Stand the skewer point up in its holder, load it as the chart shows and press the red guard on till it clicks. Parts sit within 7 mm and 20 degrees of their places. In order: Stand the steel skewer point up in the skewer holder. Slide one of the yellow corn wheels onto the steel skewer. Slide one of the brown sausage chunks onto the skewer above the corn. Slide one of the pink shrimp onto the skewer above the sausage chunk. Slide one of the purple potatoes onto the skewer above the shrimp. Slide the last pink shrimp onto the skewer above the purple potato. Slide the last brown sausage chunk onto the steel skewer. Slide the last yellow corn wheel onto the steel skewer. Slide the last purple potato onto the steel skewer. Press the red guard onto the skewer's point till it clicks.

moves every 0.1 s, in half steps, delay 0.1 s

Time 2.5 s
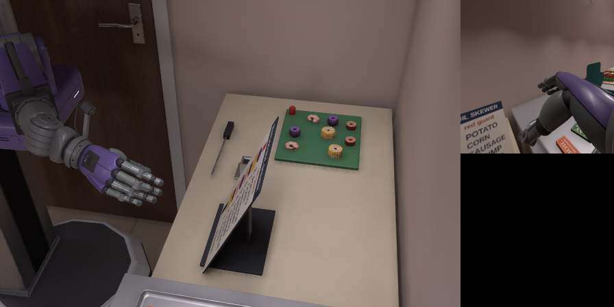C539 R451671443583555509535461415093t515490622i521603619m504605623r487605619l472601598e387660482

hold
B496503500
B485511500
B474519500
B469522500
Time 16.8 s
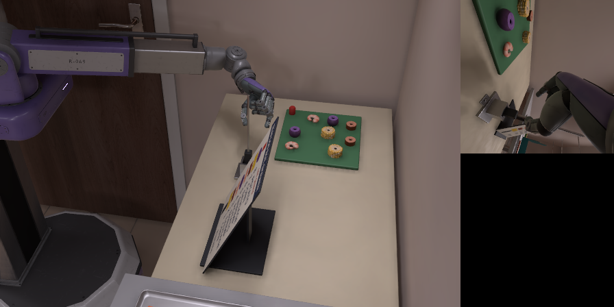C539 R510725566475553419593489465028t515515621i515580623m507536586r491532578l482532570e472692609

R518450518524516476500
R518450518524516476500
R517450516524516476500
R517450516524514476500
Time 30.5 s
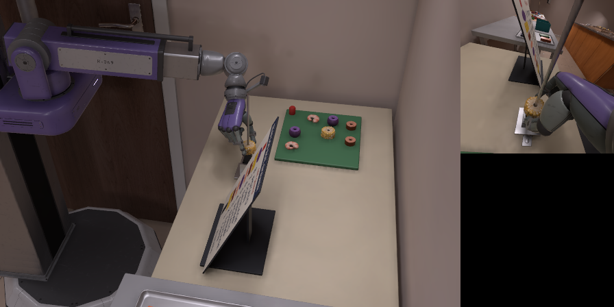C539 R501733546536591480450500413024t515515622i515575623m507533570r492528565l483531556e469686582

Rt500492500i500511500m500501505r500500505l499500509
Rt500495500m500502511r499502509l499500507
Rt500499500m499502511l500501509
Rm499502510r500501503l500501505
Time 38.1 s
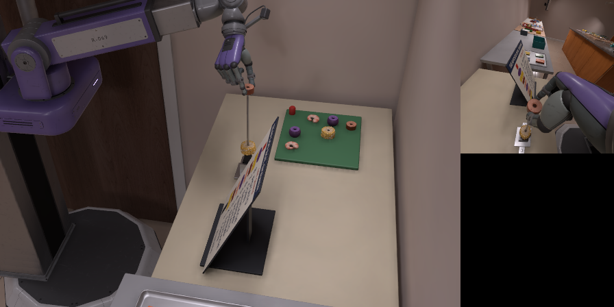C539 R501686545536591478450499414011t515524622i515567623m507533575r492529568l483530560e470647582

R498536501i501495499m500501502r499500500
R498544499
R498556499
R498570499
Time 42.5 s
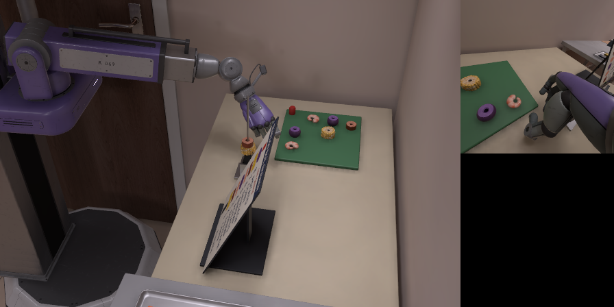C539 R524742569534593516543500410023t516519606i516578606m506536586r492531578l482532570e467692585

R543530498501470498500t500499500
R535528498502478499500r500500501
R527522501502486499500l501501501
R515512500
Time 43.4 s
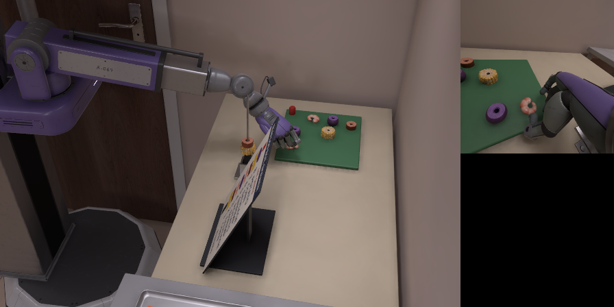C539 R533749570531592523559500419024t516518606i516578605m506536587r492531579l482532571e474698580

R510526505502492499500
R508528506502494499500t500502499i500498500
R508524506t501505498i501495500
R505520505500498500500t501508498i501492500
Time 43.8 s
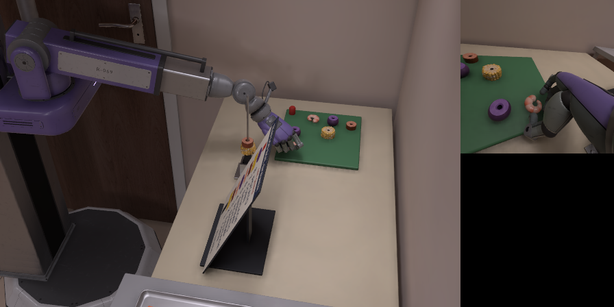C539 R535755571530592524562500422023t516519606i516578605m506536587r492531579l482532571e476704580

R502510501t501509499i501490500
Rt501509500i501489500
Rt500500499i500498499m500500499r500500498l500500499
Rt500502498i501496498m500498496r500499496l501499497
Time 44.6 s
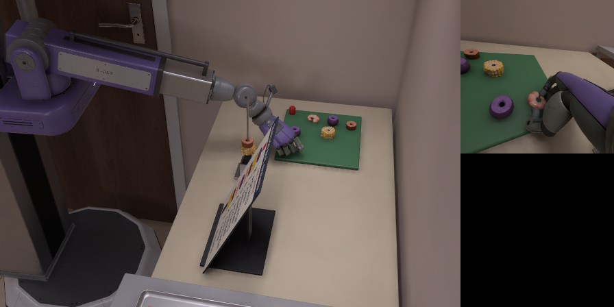C539 R536757572530592524563500422010t517528603i518570604m506534582r492530575l483531566e476705580

R498468501t500507498m500499496r500499496l501499496
R495444497500504500500t499505498i500496499m500499496r500499496l501499496
R490424495500510500500t499502499i500498500m501499496r500499496l501500497
R481406491500520500500m500499496r500499496
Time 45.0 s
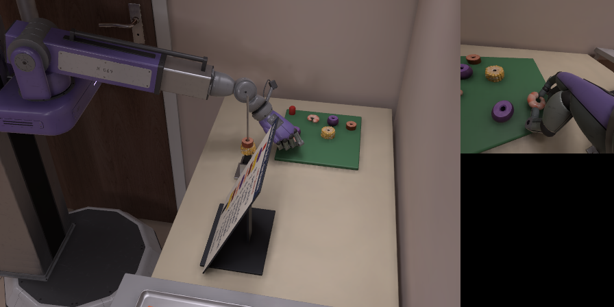C539 R535751572530592524562500422008t518528604i517569604m506533578r492529571l484530561e476700580

R473396485500528500500t500503499m500500497r500500496
R465394481500534500500i501496499m500500497l500501499
R463394479498538501500t501505498i501495498m500500497r500500497
R462396477498540501500t500506498i501494498r500500496l500501499
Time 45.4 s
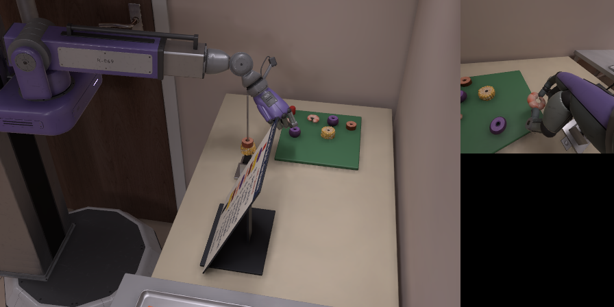C539 R530727568535592517544500410009t517527604i518569605m507532573r492529567l484530558e471678584

R462400477498540501500t500507498i501493497m500501498
R460402476498540501500
R460404476498538501500m500500499
R459408472500538500500t501508497i502492497m500500499
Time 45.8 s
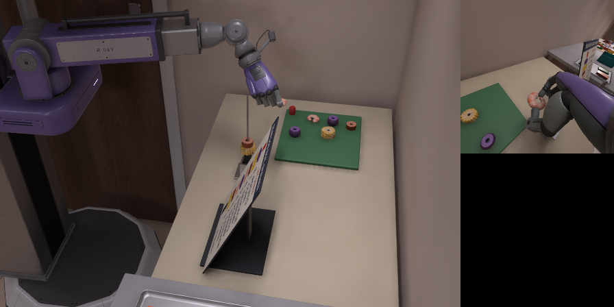C539 R523709564538592507520499402008t517528604i517569605m507533571r492529565l483531557e470665587

R456416471499540498500
R454428463499540498500
R452438456498538501500
R452462449500536500500
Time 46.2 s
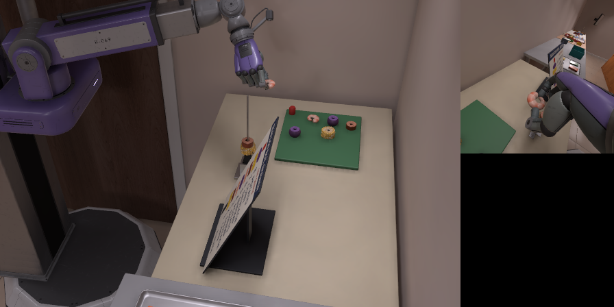C539 R514691558539592496492499400008t518528604i518568605m507533570r492529565l483531557e468651587

R455484451502534499500
R463500459502526499500
R473508470500518500500
R485508484500510500500t500507498i500493498r499500498
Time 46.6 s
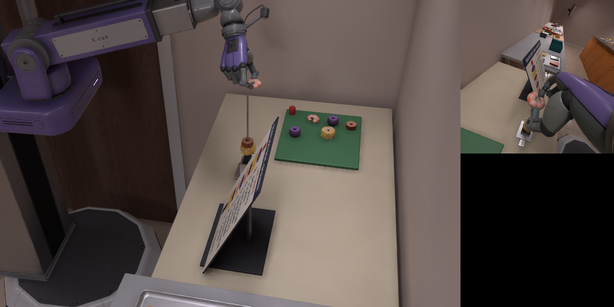C539 R504687548537592488468500405008t518528604i518569605m507533570r492529565l483531557e466648582

Rt500504499i500496499
R498498499t500503498i500497499m500500501
Rm500500502r500501499l501500502
R498500499m500500503r500501500l501500503
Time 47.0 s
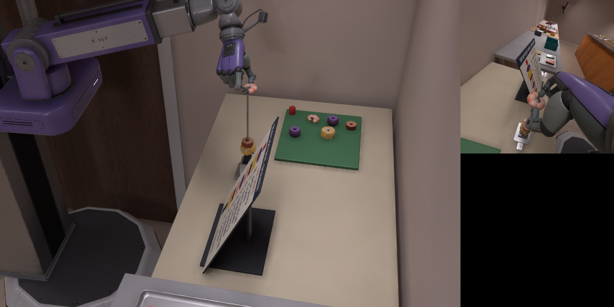C539 R503688546537592487465500406008t518528604i518569605m507533570r492529564l483531557e466648581

R498512501t500503499
R496524501499500502500
R496534501
R498540499
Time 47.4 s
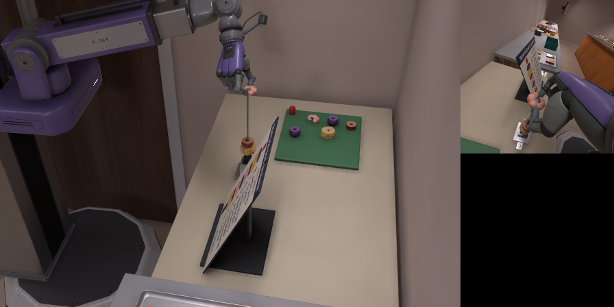C539 R502690547536592486465500406009t518527604i518569605m507533573r492530566l483531558e466650582

R498554499
R498570499
R498588501t500504499m500500501r500500499
R498600501t500505498i501495498m500500499r500500498
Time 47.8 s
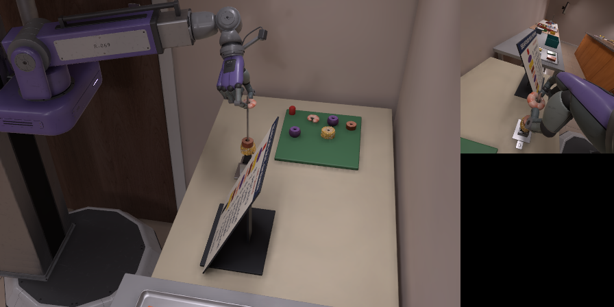C539 R502704547536592486465499406009t518527604i518569605m507533573r492530566l483531558e465664582

R498598499t500506498i501494498l501500500
R496586499t500507498i501493497m500500498r500500497l500500499
R496564499t500508498i501492497m500500498
R498542501
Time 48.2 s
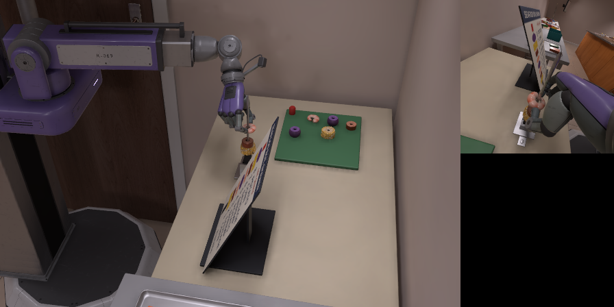C539 R502722547536592486465499406008t517528604i518569605m507533572r492529566l483531558e465677582

R498520501t501508497
R498506499t501505498i501495498m500500499l501500500
Ri501496499
R499500498502500499500t500504499i501495498
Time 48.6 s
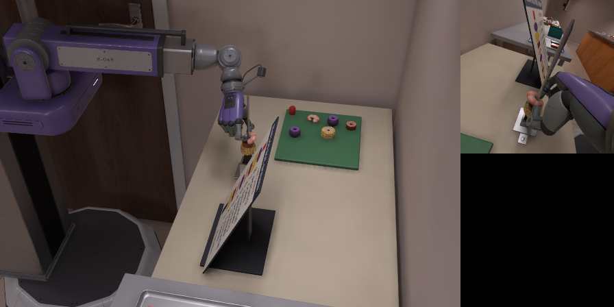C539 R502728547536592486465499406003t518531603i518565604m507533570r492529564l483531557e465681582

Rt500505499i501494498
hold
Rt500502502i499499504m500500501
Rt501492512i497512514m500500505r499500501l500500501
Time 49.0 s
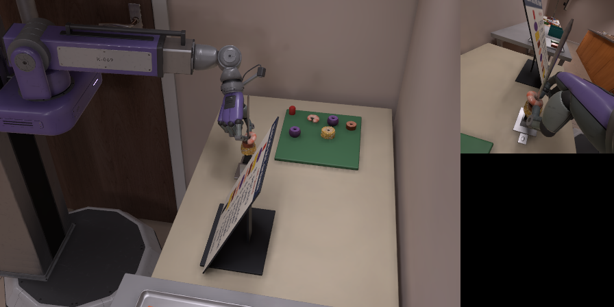C539 R502728547536592486465500406003t518532603i518565604m507533570r492529564l483531557e465681582

Rt496475518i497529516m500501511r499500503l501500505
Rt497464515i497535509m500502512r499501510l500500505
Rt497469507i499528502m500503511r500501507l500501511
Rt502482501m499503507
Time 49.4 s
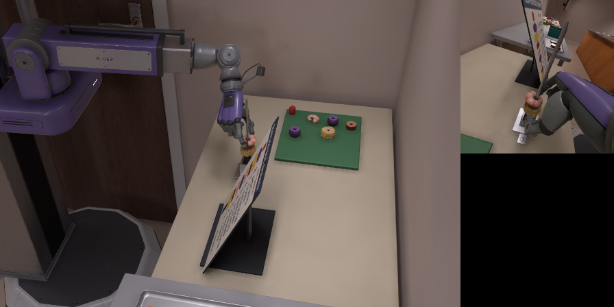C539 R502728547536592486465499406047t515503622i515596620m507534582r492530571l483531561e465681582

Rt502491499i501504499r500501503l500500505
Rt499496500r499501503l500500504
Rt498498500r499501503l500501502
Rl500501502
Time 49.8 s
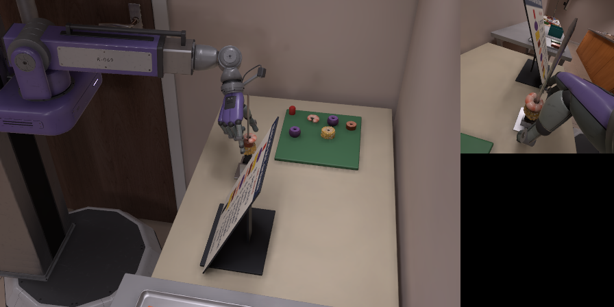C539 R502728547536592486465500406065t516490622i516603618m506536587r491531576l482531569e465681582

Rr500500501l500501502
hold
hold
hold
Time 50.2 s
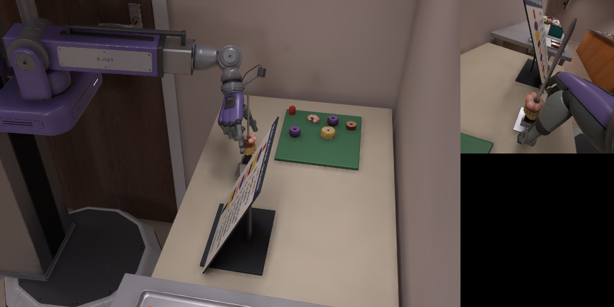C539 R502728547536592486465500406065t515490622i516603618m506536587r491532578l482532570e465681582

R487488504
R474474510t500502500i500499501
R463460525500498500500t500505500i500496502
R466454541500496500500t500508500i500493502
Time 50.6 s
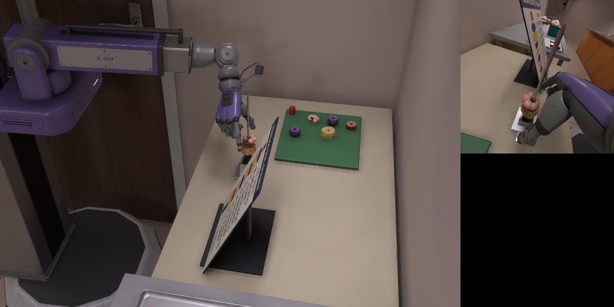C539 R499725549536592486466500406064t515491622i516603619m506536587r491532578l482532570e460677584

R493464562500492500500t500510500i500491503
R531482579500486500500t500511500i499491502
R561502576500484500500t500511500i499493502
R579514567500482500500t500511500i500492501
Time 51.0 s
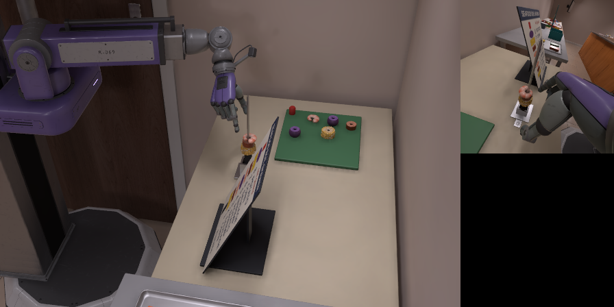C539 R500719563537592489473499404046t515503622i515592622m506536587r491532578l482532570e463674595

R587522556502482499500t500509500i500491501
R588526552501482498500t500499500i500499500
R589528549501484498500t500505500i500491501m501499498r500499497l501500498
R590528547501484498500t500496500i500496501m501500500r500500499l501500500
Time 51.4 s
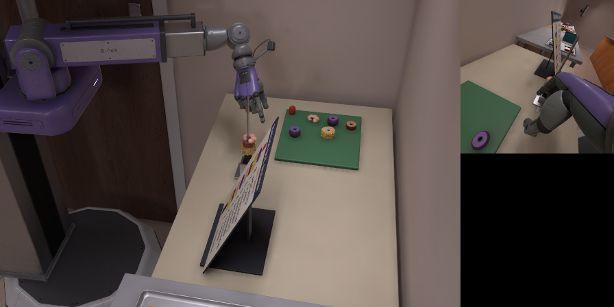C539 R519724575539592493485499401036t515510622i515585623m506536587r491531578l482532570e478679604

R590528545501482498500t500500499m500500501
R590530545501482498500t500501500r500500501
R590530545501484498500l500501501
R587530544501484498500t500501500i500502500
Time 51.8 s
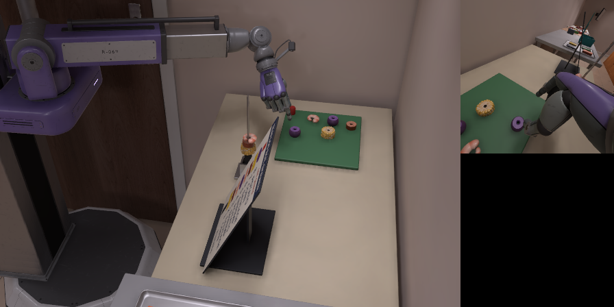C539 R536730584540592498495500400032t515511622i515581623m506536587r491531578l482532570e489683609

R587532544501484498500t500506499i500495500m500500498r500499498l501500499
R587532544501484498500t500501500i500503500m500501500r500500499l500500501
R580532540501486498500i500503500l500500501
R568530535501490498500t500505500i500497500m500500499r500500499l501500500
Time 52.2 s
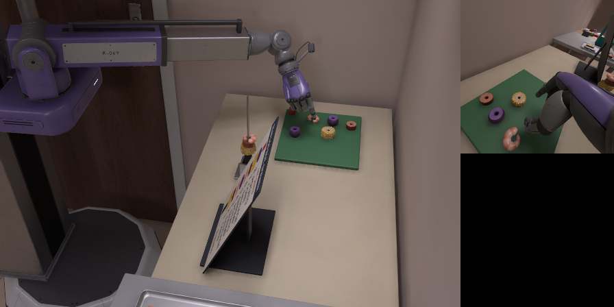C539 R557738595540592503507500400029t515515622i515581623m506536586r491531578l482532570e509691617

R551526525499494498500t500499500i500501500m500499500r499500500l501500500
R534520517499496498500t500500499r499500500
R517510508t500505499i500496500m500499499r500500498l500500499
Rt501512498i501488500m500498496r501499496l501499497
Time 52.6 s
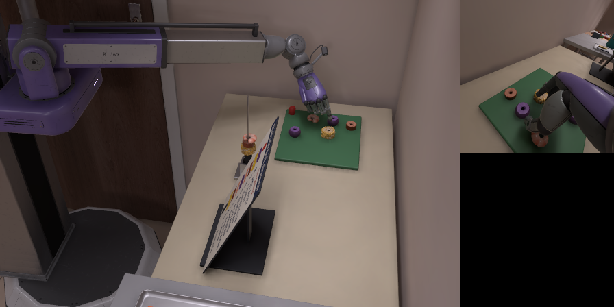C539 R567743600541591504511499401028t515516622i516582623m506536587r491531578l482532570e516695620

Rt501514498i501486500r501499496l502499496
R498496499t500493501i499506500m500501502r500500501l500501502
Rt499493502i499505500m500501503l500501502
Rt499490502i499508500m500502503
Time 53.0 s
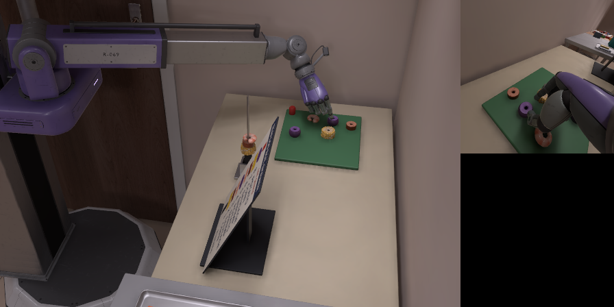C539 R568743600541591504512500401018t516522621i516575623m506535585r492531576l482531568e516695620

Rt500494500i500504499l500501502
R499496498i500504500
hold
R498496499t500499500
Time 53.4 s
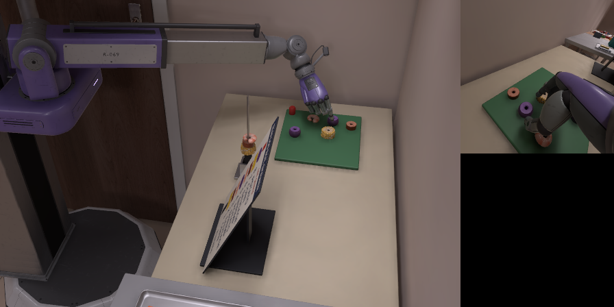C539 R568743600541591504512500401029t515514622i515581623m506536587r491531578l482532570e516695620

hold
hold
R504508499
R508518500
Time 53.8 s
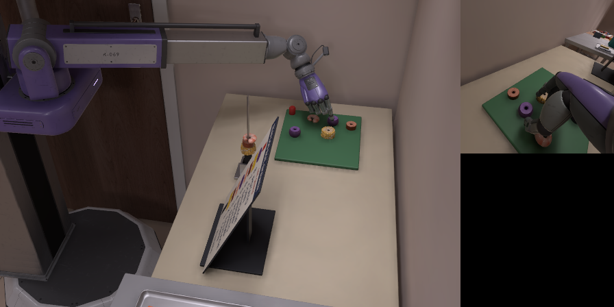C539 R568744600541591504512500401030t515514622i515581623m506536587r491531578l481532570e516695620

R513528501
R513530501502500499500t500501500i500502500
R513526501t500505500i500498500
R508518500t500508500i500495500
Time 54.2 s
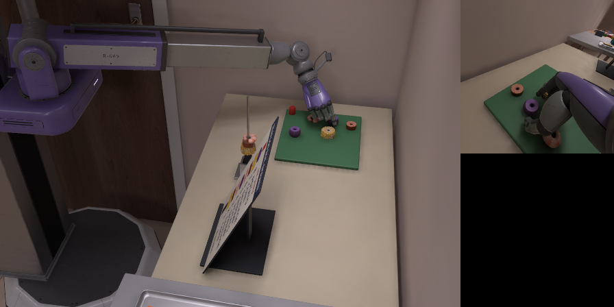C539 R571750601541591505512500401029t515515622i515582623m506537587r491531578l481532570e519701620

R504508499t500510500i500491500
Ri500491500
Ri500493500
Rt500493500
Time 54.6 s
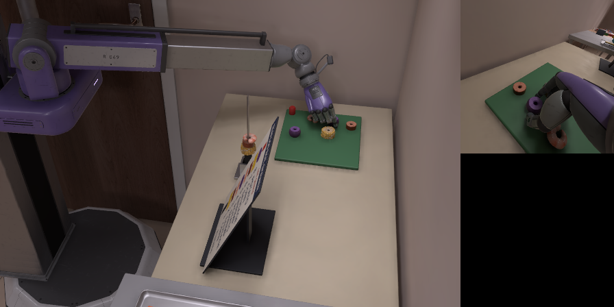C539 R572751601541591505512500401017t515523622i515574623m506537587r491531578l481532570e520702620

R498498499t500498499i500492499m500499499r500500499l501500500
Rt501505498i501489499m500498496r500499496l501499497
R498494499t501510498i501488498l502499496
R498478499m500498496r500499496
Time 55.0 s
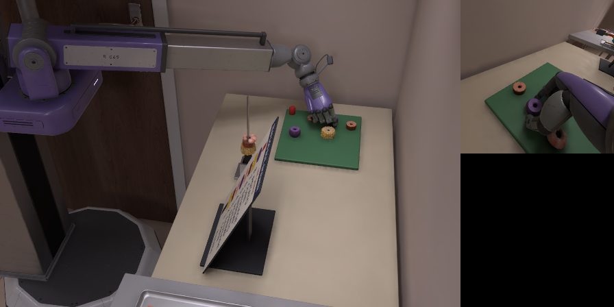C539 R572751601541591505512500401017t515520622i515568623m506535584r491531575l482532568e520702620

R497458497t501513497i502486497m500498496r500499496l502500496
R490438493499502498500t501514497m500498496r500499496l501500496
R480424483499506498500m500499496r500499496l501499496
R464416469500510500500t501513498i501488498m500499496r500499496l501499496
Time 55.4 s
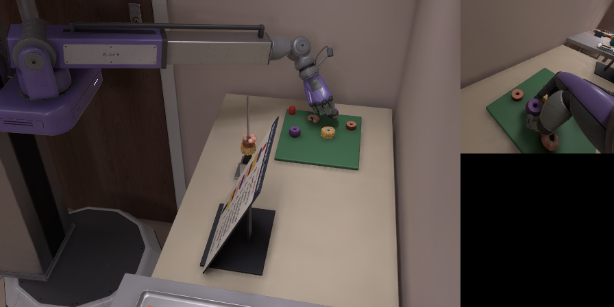C539 R570740599542591504510500400016t515519622i516567623m506533579r492529572l483531563e518692619

R450416456501514502500m501499496r500499496l501500496
R440420449500516500500t501514497m501499496r500499496
R437426447500518500500t501513497i502486497m500499496r500499496l500500498
R435430448500520500500
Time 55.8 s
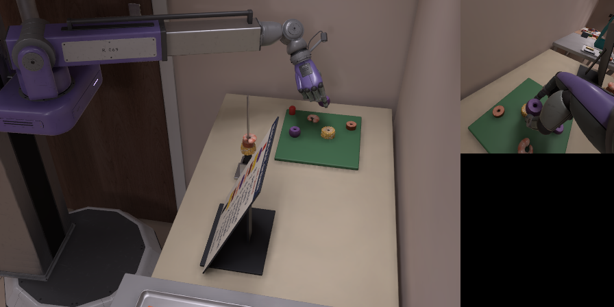C539 R558723589542591500499501400015t515520622i515567623m507532574r492528567l483531558e509678613

R435430446500520500500t501513497m500500497r500500497l500500499
R432432445500520500500
R432432443500520500500
R432432443500520500500i501488498m500501498r500501498
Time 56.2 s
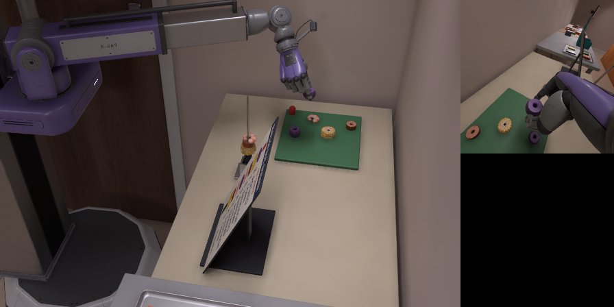C539 R546711580542591495486501401015t515520622i516567623m507532572r492528565l483531557e502669607

R432436445498518501500
R430436443498520501500
R430438443500520500500
R429440441500520500500
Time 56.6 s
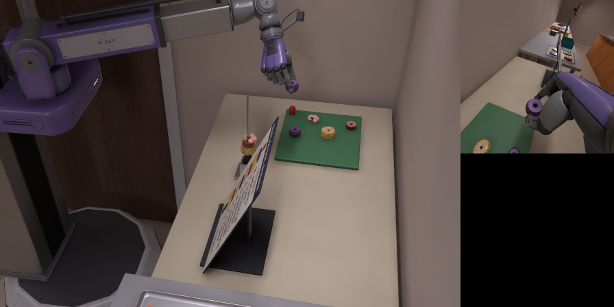C539 R531698568541591489473501404015t515520622i515567623m507533570r492529565l483531557e491657600

R425442440498520501500
R425448440498520501500
R422456439500520500500
R425468442501518502500
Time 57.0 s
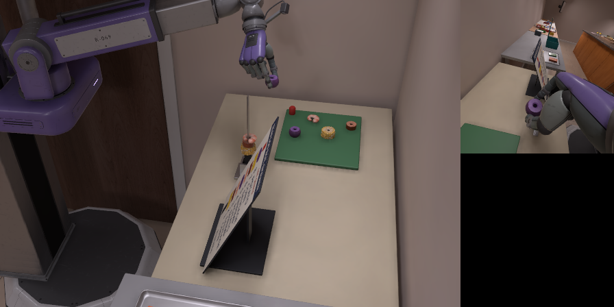C539 R514685555539591483458501409015t515520622i515567623m507533570r492529565l483531557e478646589

R431480447499516502500
R444490458498512501500
R463496471500508500500
R481498485
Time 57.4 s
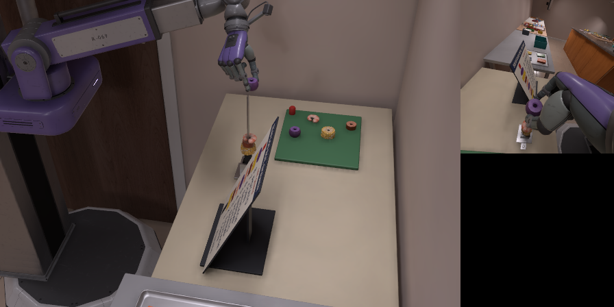C539 R503683547537591480451501413015t515520622i515567623m507533570r492529565l483531557e471644583

hold
R498500499
hold
hold
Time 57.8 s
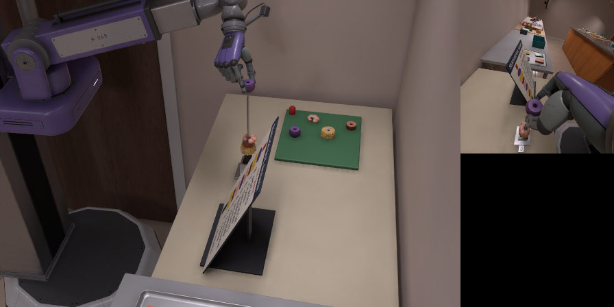C539 R501683545536591480450501413015t515520622i515567623m507533570r492529565l483531557e469644582

hold
hold
R499500498
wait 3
R498510499498500501500
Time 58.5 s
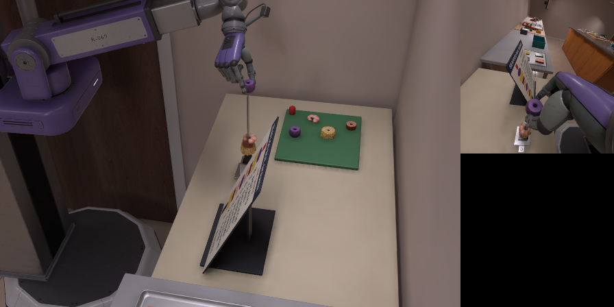C539 R501683545536591480450501413015t515520622i515567623m507533570r492529565l483531557e469644582

R497522497
R499532496
R499538496
R498550499
